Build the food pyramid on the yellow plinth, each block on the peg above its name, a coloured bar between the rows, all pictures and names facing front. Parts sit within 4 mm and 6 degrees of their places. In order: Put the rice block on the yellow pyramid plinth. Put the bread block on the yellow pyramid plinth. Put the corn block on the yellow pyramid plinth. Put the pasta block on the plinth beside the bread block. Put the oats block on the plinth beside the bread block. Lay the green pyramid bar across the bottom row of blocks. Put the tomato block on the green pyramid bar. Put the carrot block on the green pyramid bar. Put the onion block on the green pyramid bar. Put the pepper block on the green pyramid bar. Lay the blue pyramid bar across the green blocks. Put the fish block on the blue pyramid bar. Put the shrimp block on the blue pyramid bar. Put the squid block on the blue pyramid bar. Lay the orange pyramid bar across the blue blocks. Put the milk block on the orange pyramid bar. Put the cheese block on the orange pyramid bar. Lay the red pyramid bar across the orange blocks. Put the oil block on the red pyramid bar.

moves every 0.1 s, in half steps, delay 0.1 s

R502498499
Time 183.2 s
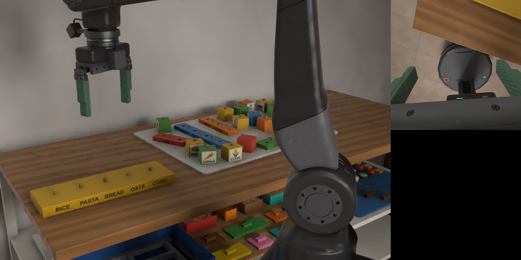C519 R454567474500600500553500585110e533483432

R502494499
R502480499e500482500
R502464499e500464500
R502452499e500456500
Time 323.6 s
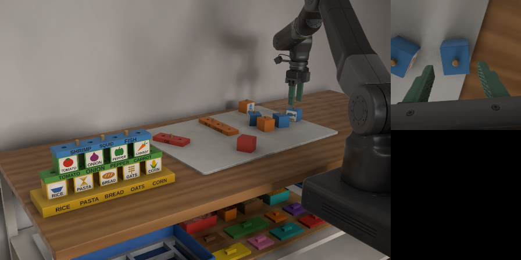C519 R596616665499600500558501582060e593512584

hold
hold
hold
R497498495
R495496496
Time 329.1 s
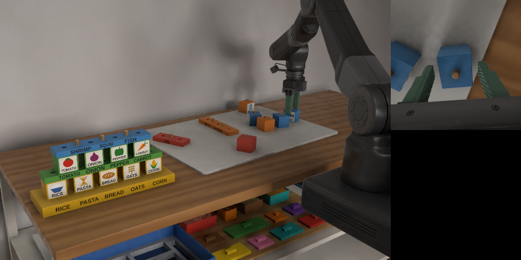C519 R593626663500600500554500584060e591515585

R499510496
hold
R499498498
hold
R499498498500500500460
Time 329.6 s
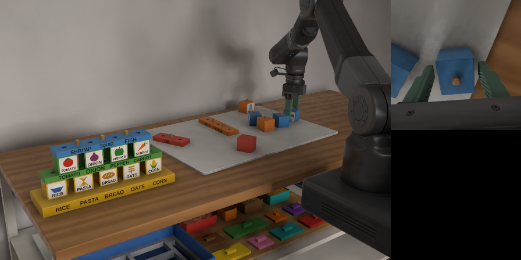C519 R593629663500600500554500584060e591517587

R501498497500500500460
R501498497500500500460
hold
R499498498500500500460
R499498498500500500490
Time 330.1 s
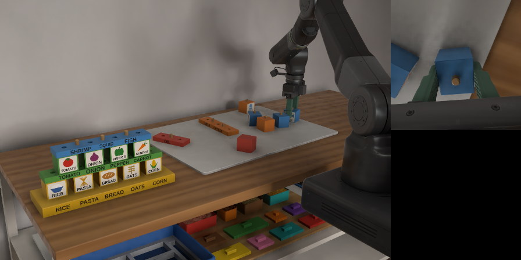C519 R593629663500600500554500584043e591517587

R501494497500500500490
R499478496500500500490
R497458495
R492438491502498499500
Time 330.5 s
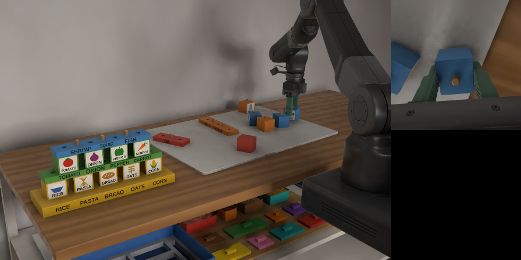C519 R593626663500600500554500584043e591516586

R484426482500496500500
R464422459500490500500
R443428439500486500500
R425446422500484500500
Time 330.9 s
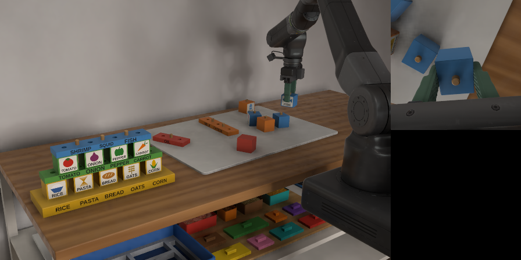C519 R587610657500600501550499587043e590506579

R417466416500482500500
R413478411500480500500
R412482409498480501500
R412482409498480501500
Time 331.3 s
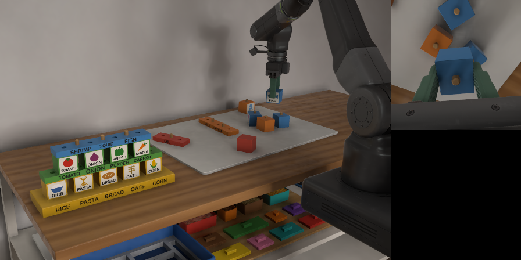C519 R569603639500600501537499593043e582493564

R412484409500478500500
R414484408500476500500
R415484410498478501500
R413484411498478501500
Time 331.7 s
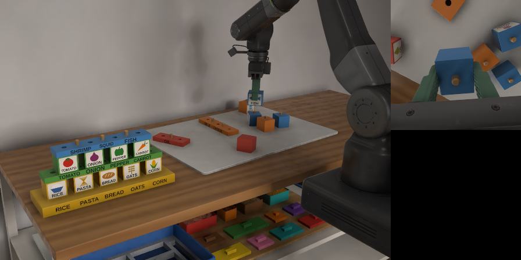C519 R549600619500600501521499598043e575486551

R413484411498476501500
R415484410500476500500
R415484410500476500500
R413484411498476501500
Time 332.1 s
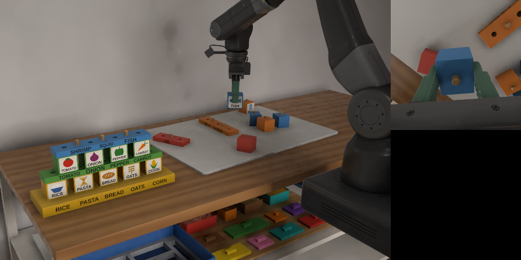C519 R530597599501600501503499600043e568481538

R413484411498476501500
R413484411498476501500
R415484410498476501500
R415484410501476502500
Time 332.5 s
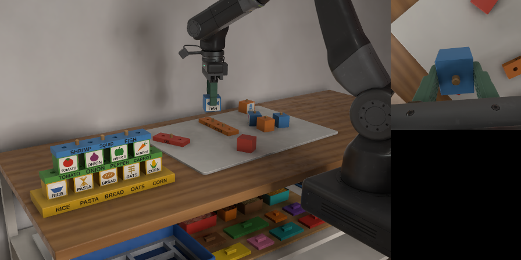C519 R510594580500600500484500599043e563480527

R413484411501476502500
R414484413498478501500
R414484413498478501500
R416484411498480501500
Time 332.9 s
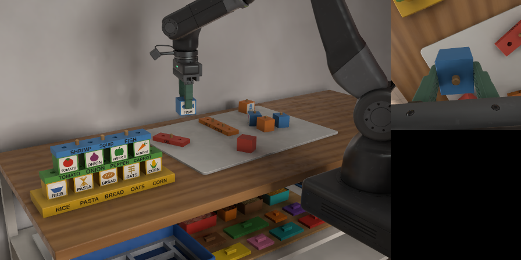C519 R491591560500600500467500594043e556481518

R416484411498480501500
R416484411500480500500
R416484411500482500500
R420488414498484501500
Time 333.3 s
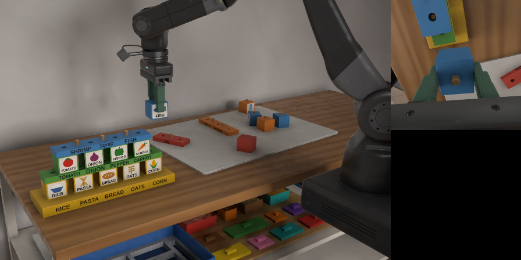C519 R471587540501600501453500588043e547484509

R428492423498486501500
R445502441499490503500
R462512460499494503500
R482510480
